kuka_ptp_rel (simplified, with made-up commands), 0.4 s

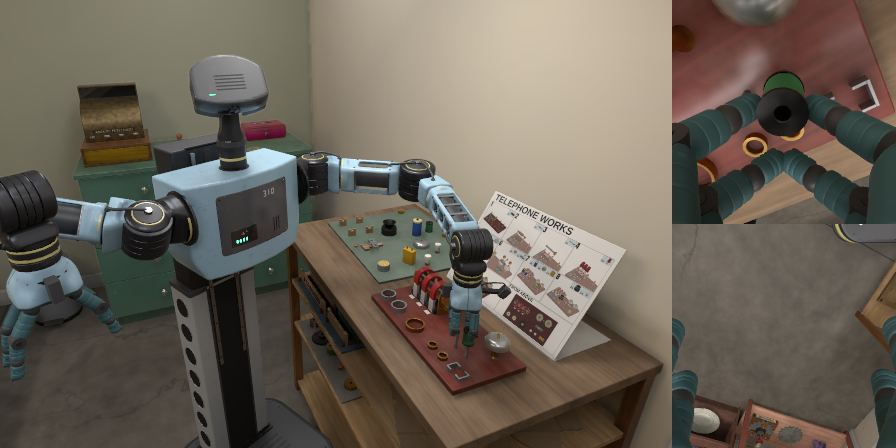R joints 61 125 -38 121 119 -104 -83, 250 -460 311, -1 1 -100, 0 100 1, 112, tips 19 -66 131, 19 66 131, -19 66 131, -19 -66 131. L joints 90 39 -98 79 -89 83 -16, 551 217 93, -1 2 -100, 56 -83 -2, 21, tips 19 18 130, 19 -19 131, -19 -6 126, -19 6 126. Torso joints 689. Base. Camera 905 -580 735, -62 67 -41, 74 67 -1

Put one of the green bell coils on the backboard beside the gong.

L: PTP_REL {A1 -2.77, A2 -0.76, A3 -0.84, A4 -1.26, A5 -1.44, A6 -2.92, A7 -0.18}
L: GRIP(6.3)
L: SET_thumb({thumb_x 0.0, thumb_y 1.2, thumb_z 0.0})
